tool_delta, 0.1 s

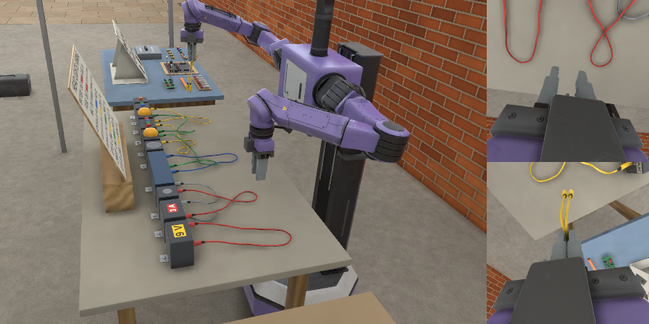R -204 507 1896, -1 100 1, -100 -1 1, 6. L 75 622 1092, 0 100 0, -28 0 96, 30. Base. Camera 1569, 2 47 88, 100 -5 0

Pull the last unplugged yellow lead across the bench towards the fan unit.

R561465500501501496494 L500500500500500500500 B500500500
